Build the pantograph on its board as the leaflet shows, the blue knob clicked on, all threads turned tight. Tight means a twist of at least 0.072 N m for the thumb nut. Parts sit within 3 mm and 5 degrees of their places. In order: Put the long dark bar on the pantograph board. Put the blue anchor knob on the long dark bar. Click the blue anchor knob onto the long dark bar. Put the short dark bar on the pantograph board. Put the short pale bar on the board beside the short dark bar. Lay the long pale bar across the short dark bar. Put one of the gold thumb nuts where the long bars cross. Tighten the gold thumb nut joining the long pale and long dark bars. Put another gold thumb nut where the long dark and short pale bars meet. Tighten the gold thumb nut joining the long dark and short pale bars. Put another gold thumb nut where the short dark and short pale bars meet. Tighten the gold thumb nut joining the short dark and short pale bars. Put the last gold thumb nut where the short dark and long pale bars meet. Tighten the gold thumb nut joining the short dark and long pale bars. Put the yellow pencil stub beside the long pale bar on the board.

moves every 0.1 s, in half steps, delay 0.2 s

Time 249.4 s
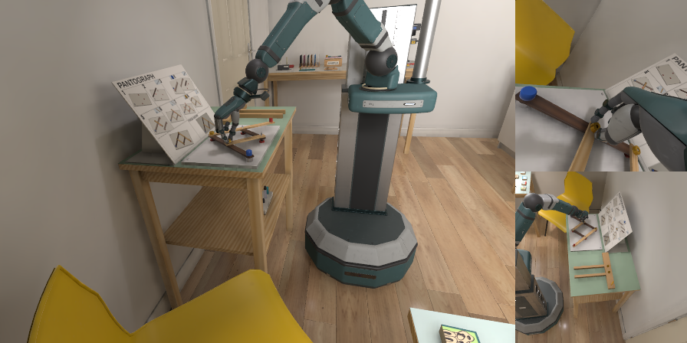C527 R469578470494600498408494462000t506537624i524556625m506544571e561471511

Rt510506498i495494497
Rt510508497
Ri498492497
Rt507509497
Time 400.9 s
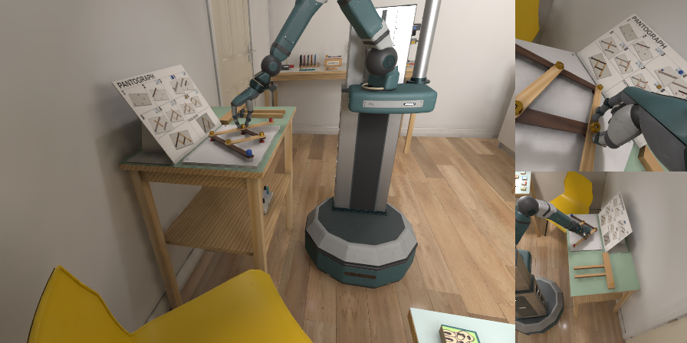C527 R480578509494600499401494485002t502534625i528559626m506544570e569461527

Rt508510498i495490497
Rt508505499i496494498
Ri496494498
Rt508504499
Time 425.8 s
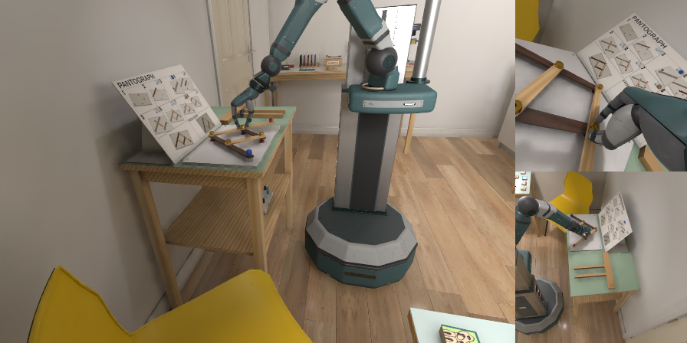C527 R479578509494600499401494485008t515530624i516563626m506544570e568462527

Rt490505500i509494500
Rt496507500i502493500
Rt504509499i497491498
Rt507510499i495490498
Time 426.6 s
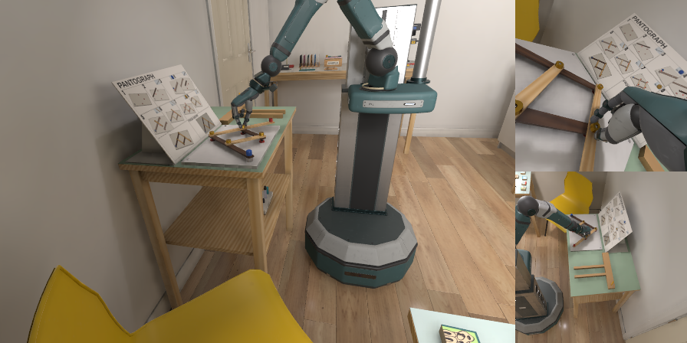C527 R480578509494600499401494485000t505537625i525556626m506544570e568461527

Rt510505498i495494497
Rt511506498i496493497
Rt511507498i496492497
Ri497492497
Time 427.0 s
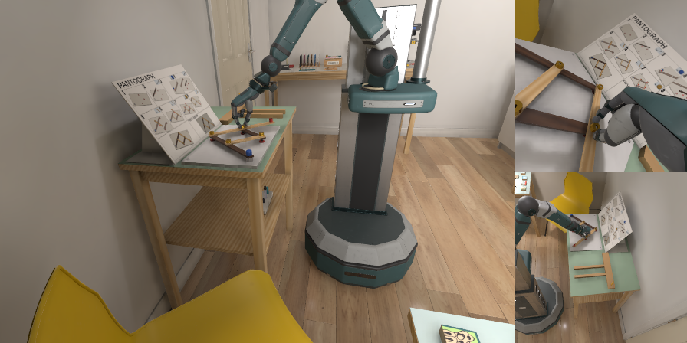C527 R479578509494600499401494485001t508535624i520559626m506544570e568462527

Rt510508498
Rt507498500i498501500
Rt506495500i499503500
Rt504494500i499504500
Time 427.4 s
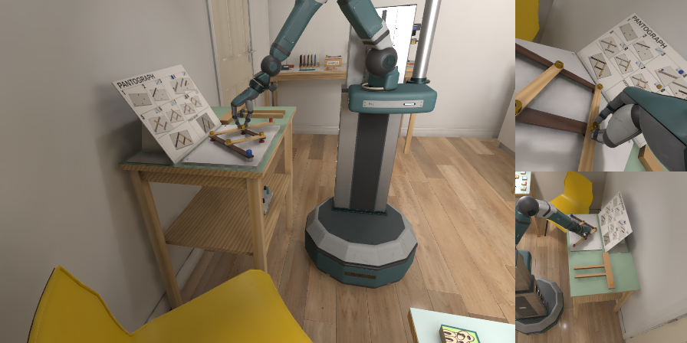C527 R479578509494600499401494485004t512533624i516561626m506544570e568462527

Rt499496500i502502499
Rt492499500i508500499
Rt488503501i512496500
Rt487505500i511495500
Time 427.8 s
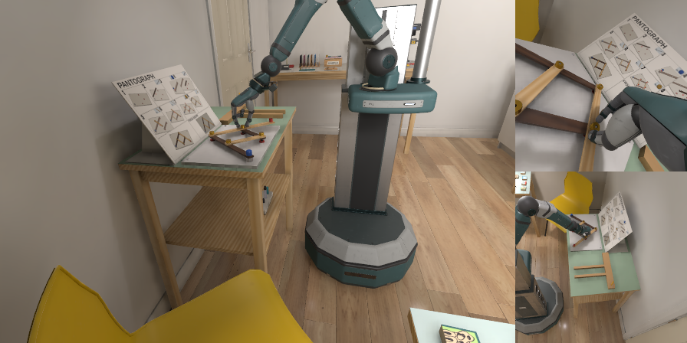C527 R479578509494600499401494485008t514530624i518563625m506544570e568462527

Rt493506500i505493500
Rt501508499i499491498
Rt507509499i495490498
Rt509507499
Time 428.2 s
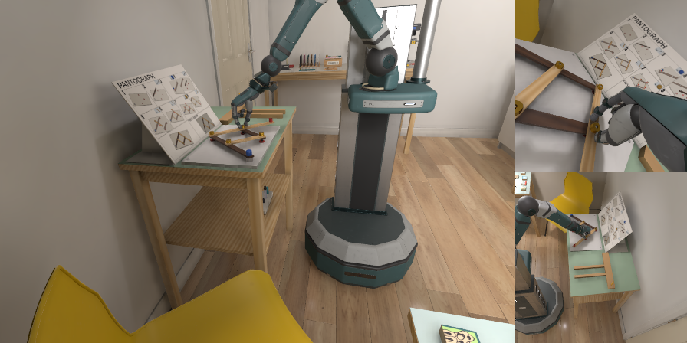C527 R480578509494600499401494485000t503535624i528556625m506544570e568461527

Rt508505500i496494499
Ri496494498
Rt508505499i495494497
Rt509506498i495494497
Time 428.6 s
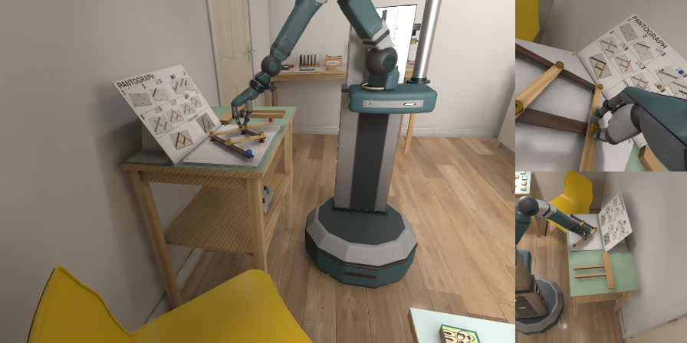C527 R480578509494600499401494485000t506536625i525556626m506544570e568461527

Rt510506498i495494497
Rt510507498i495493497
Rt510508498i496492497
hold
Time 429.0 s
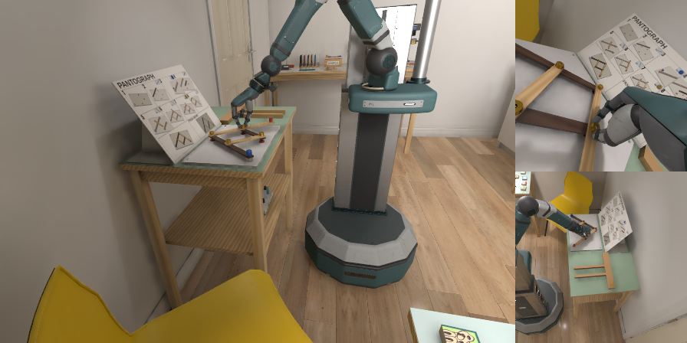C527 R479578509494600499401494485002t509534624i519559626m506544570e568461527

Rt506508497
Rt506504498i500495498
Rt505497499i499502499
Rt506495500i499505500
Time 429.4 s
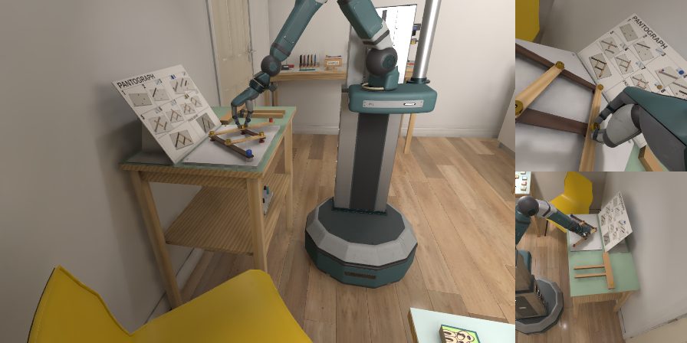C527 R479578509494600499401494485004t511533624i516560626m506544570e568462527

Rt505495501
hold
Rt500498501i500501500
hold
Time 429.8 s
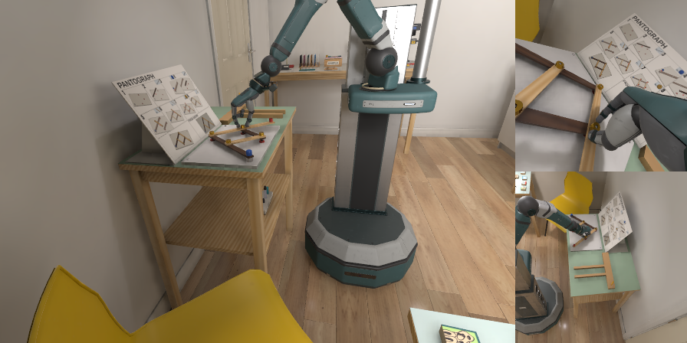C527 R479578509494600499401494485009t516530624i516564626m506544571e568462527

Rt500499500
Ri500501500m500500502
Rt500499500
Rt500501501i500497500m500500504
Rt499503501i500494500
Ri500494500
Rt500505500i500497500
Rt500507499i500499499
Rt500503499i501494499
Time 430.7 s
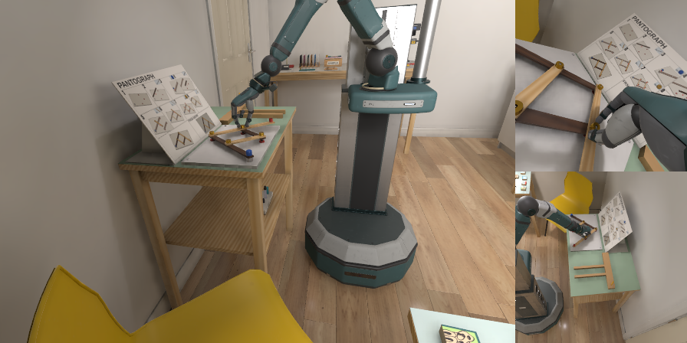C527 R480578509494600499401494485006t515531625i515562626m506544574e568461527

Rt501508497i502488496m500500498
Rt501514495i503482494m500500497
Rt501517494i503481493
Rm500500497
Rm500500497
Rt502516495m500500497
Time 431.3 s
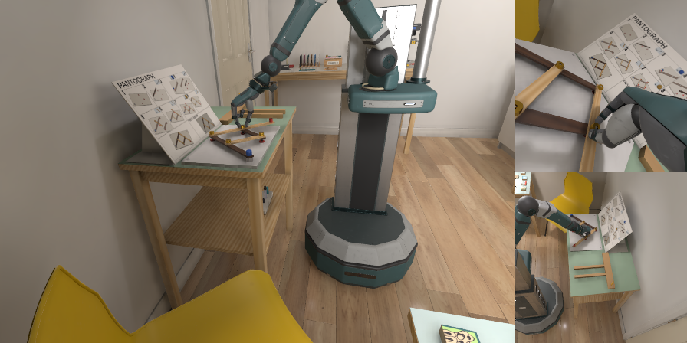C527 R480578509494600499401494485004t515533624i516560626m506544571e568462527

hold
Rm500500497
hold
hold
Rm500500497
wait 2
Rm500501498
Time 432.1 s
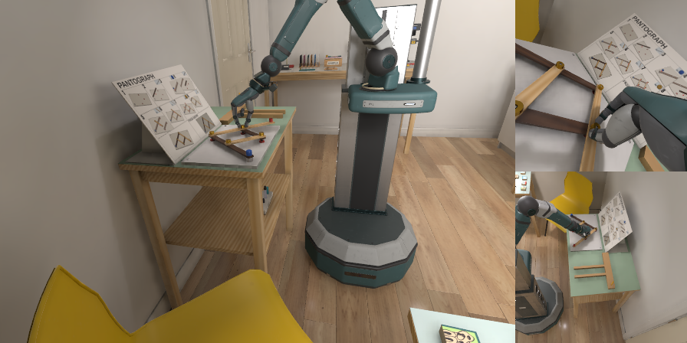C527 R479578509494600499401494485004t515533624i516560626m507544565e568462527

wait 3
Rt501513496i502488496m500500501
Rt500499500i500501500m500500502
Rt499495500i500505500m500500503
Rt496496500i504504500
Rt491499500i509500500m500500503
Rt487503500i511496500
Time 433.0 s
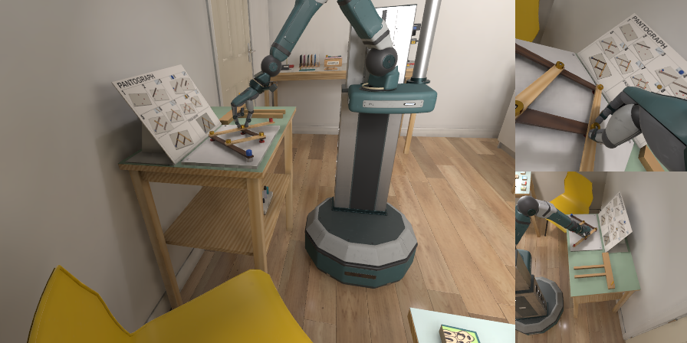C527 R480578509494600499401494485008t515531624i516563626m507545565e568462527

Rt488504500i510494500
Rt495507500i503492499m500500501
Rt505511499i497488497m500500501
Rt511515498i493484495
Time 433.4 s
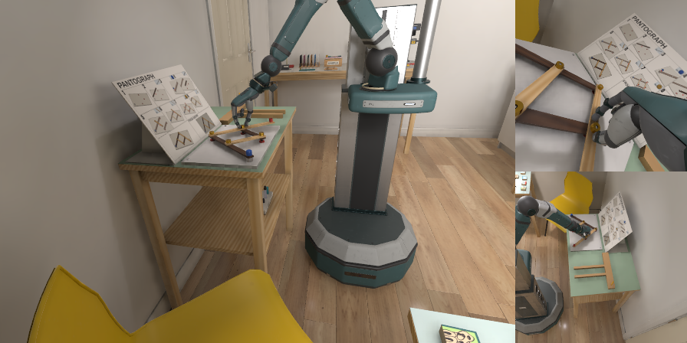C527 R480578509494600499401494485003t504534624i528559626m507545568e568461527

Rt514510498i494488496m500500501
Rt514510498
hold
Rt513512497i496488495m500500501
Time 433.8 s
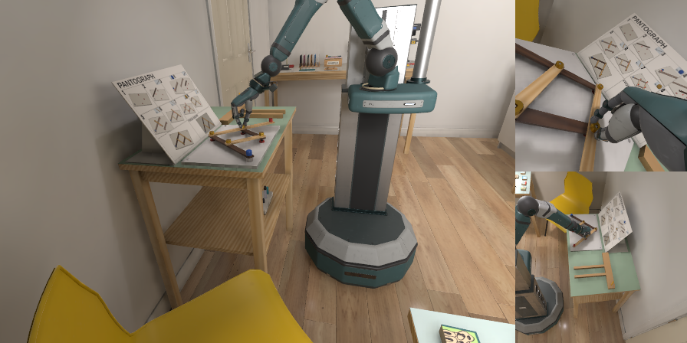C527 R480578509494600499401494485000t505537624i525555626m507545569e568461527

Rt512513495i495488494
Rt512514495i495487494
Rt512515494
Rt512516494
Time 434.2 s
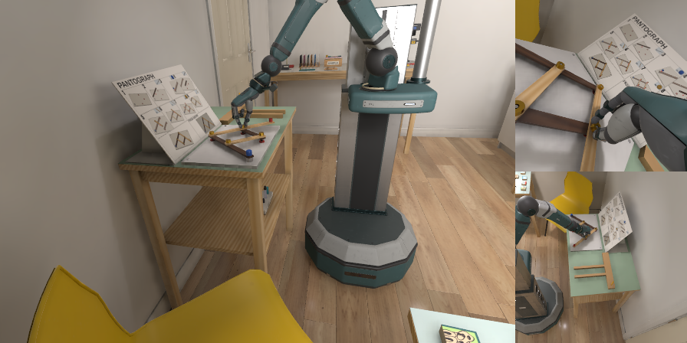C527 R480578509494600499401494484000t508536624i522556626m507545570e568461526

R498502506
Rt506498500i496503500
Rt506496500i497506500
Rt505494500i497507500
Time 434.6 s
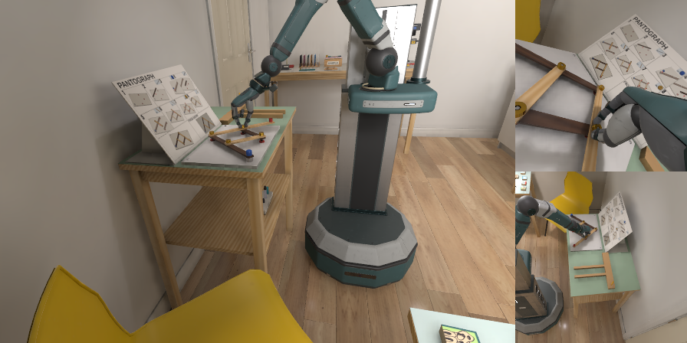C527 R480578508494600499401494484002t511534624i519557626m507545570e568462526

Rt501496500i501503499
Rt494498500i506501500
Rt488501500i510497500
Rt486504500i511495500
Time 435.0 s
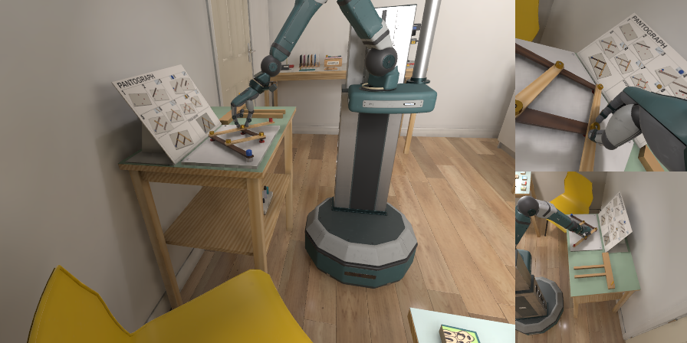C527 R479578509494600499401494485009t515531624i518564625m507545570e568462527

R500502500t492506501i507493500
Rt501510500i500490498
Rt509514498i494485496
Rt512516496i493484494
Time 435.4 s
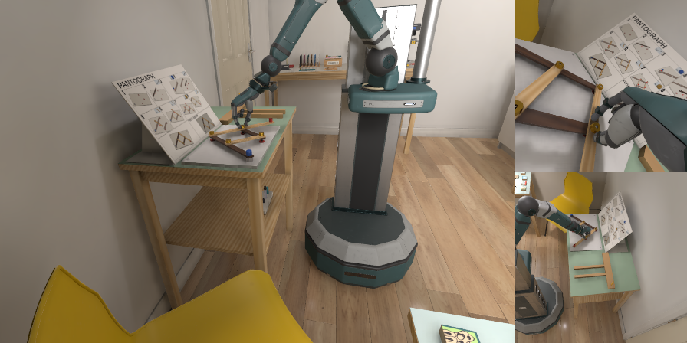C527 R480578509494600499401494485002t503534624i528558626m507545570e568461527

Rt514510498i495489496
hold
Rt514510497i495489495
Rt514512496
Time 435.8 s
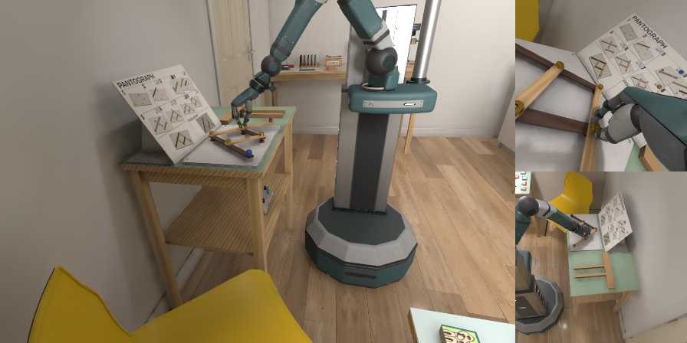C527 R480578509494600499401494485000t505537624i525555626m507545570e568462527

Rt514513495i495488494
Rt515514495
Rt515515495
hold
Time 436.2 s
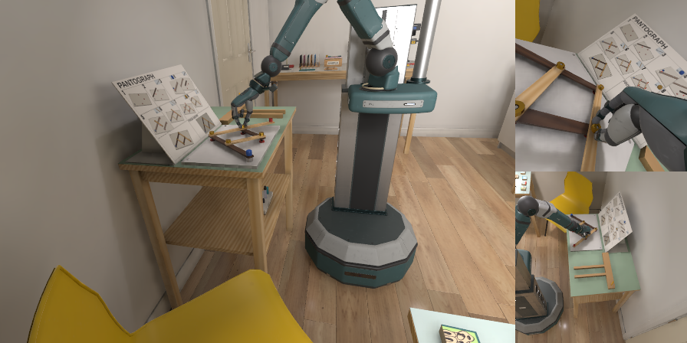C527 R479578509494600499401494484000t505535623i519556625m507545570e568462526

Ri499486495
Rt511496501i496505501
Rt512493501i496507500
Rt510494501i498506500
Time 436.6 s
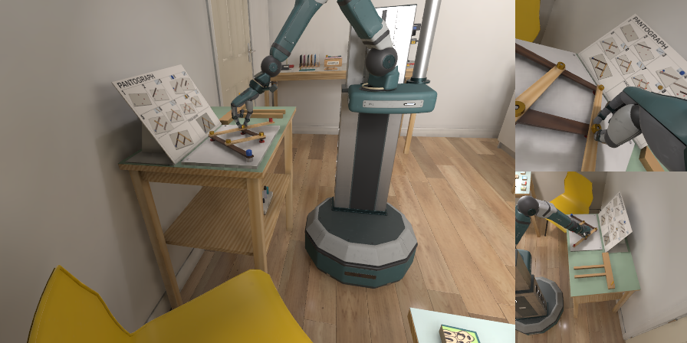C527 R479578508494600499401494484002t505535623i517558626m507545570e568462526

Rt502496501i504503500
Rt492500500i509499500
Rt488504500i512495500
Rt489505500i509494500
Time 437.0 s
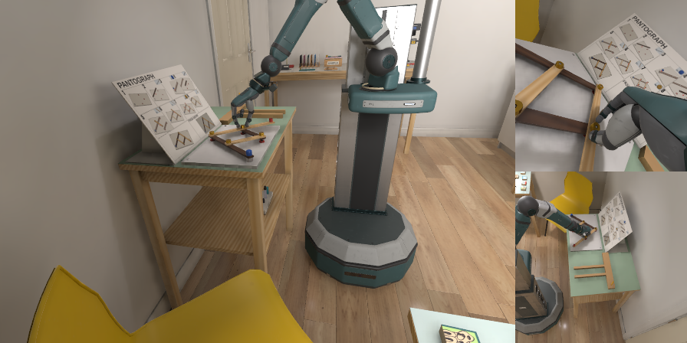C527 R479578509494600499401494485009t512530624i519564626m507545570e568462527

Rt497508500i502491499
Rt507512499i496487497
Rt512516497i493484494
Rt514510499i495489496
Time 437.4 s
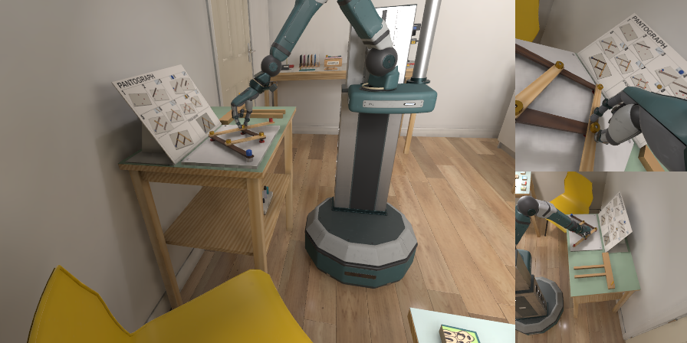C527 R480578509494600499401494485000t504537624i527555626m507545570e568462527

Rt513509498
Rt513510497i496489495
Rt513511496i495488494
Rt513512496i495487494
Rt514513495
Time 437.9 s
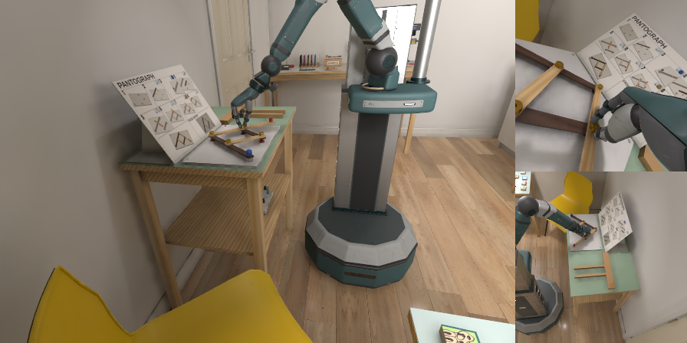C527 R479578509494600499401494485000t506537624i524556626m507545570e568462527

Rt514514495i497486494
Rt515515495
Ri498485494
Rt511513496i499487495
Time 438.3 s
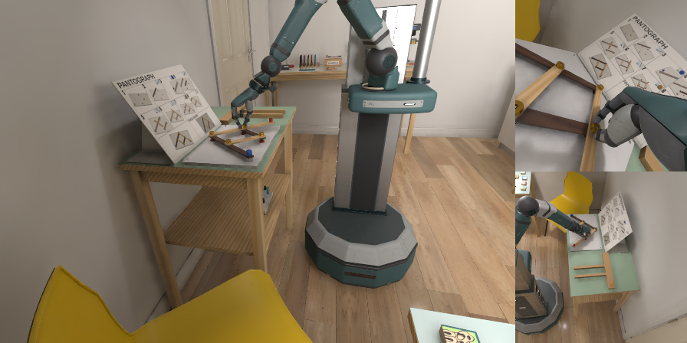C527 R479578509494600499401494484001t505535623i518557625m507545570e568462526

Rt511505499i499496498
Rt512495501i499505500
Rt512494501i498507500
hold
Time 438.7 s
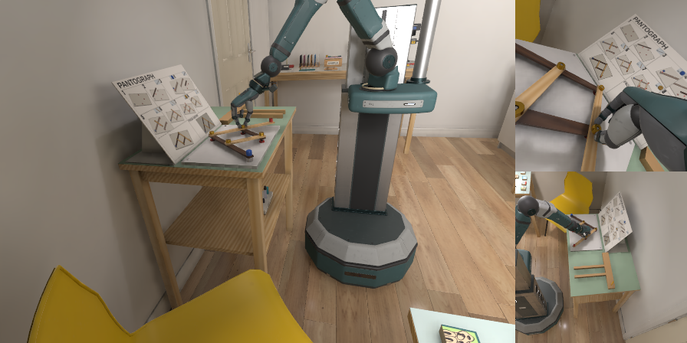C527 R479578509494600499401494484004t506534623i516559625m507545570e568462526

Rt504497500i499503500
Ri500501500
hold
Rt500500501m500500501
Rt500499501i500501500m499500502
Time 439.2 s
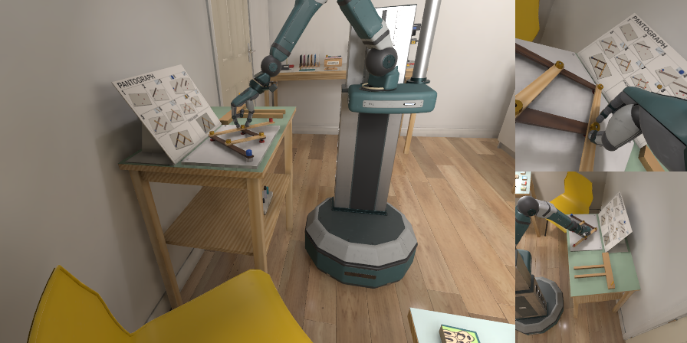C527 R480578509494600499401494485009t515530624i515564625m506545571e568462527

hold
R500498500
R500474500t501498501m500499501
R499446504
R499426523500504500500m500499501
R497426544500510500500m500499501
R495452571498516499500
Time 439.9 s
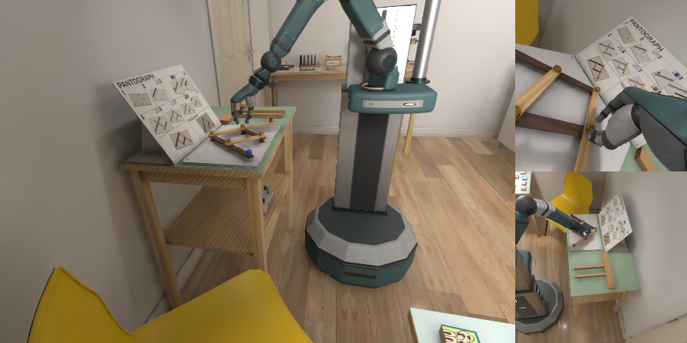C527 R479571510494600499401494485011t515528625i515565625m506545572e574458528

R494482596500520497500m500499501
R493498609501522498500t500501499
R492500613501522498500m500500501
R492500613501522498500
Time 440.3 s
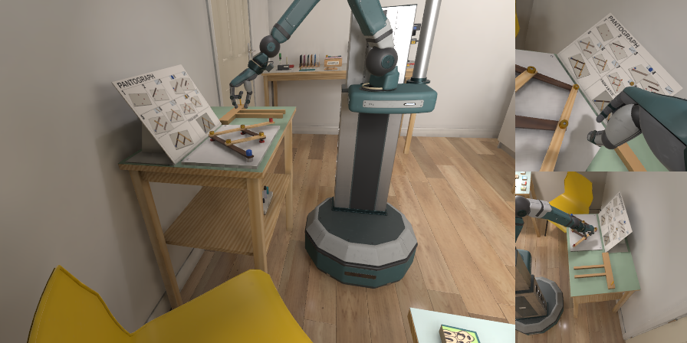C527 R478562526495600499400495497011t515528625i515565625m506544574e578456534

R492502613501522498500
R494502611501522498500
R495500613501522498500
R494498614501522498500
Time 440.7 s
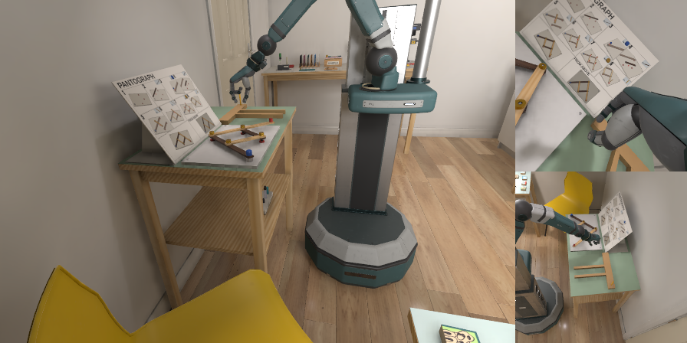C527 R476563552496600500401496516010t516529624i515565625m506544574e576457540

R494500614501520498500
R494500611501520498500
R495500613500520497500
R495500613500520500500
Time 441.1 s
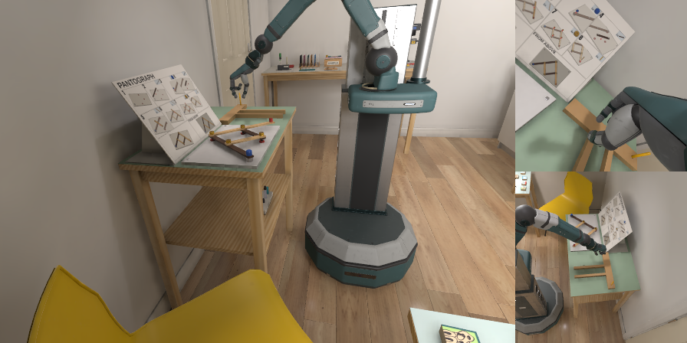C527 R475562572497600501404497529010t516529624i515565625m506544574e573459548

R495500613500518500500
R495500613501518498500
R494500611501516498500
R495500607500516500500
